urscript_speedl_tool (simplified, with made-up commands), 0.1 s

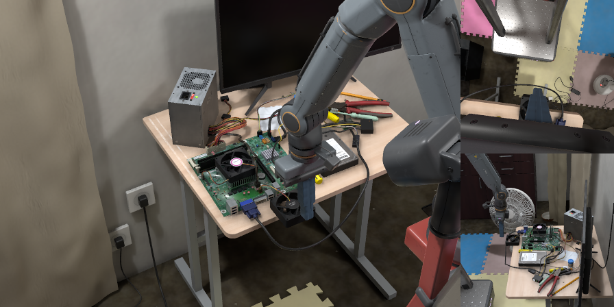R 124 1259 1201, 4 100 -7, -88 0 -47, 0. Camera 1312, -3 67 74, 100 4 0

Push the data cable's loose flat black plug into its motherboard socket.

speedl(in_tool([-0.005, 0.000, 0.026, 0.00, 0.00, 0.00]), a=5)
rq_move(252)
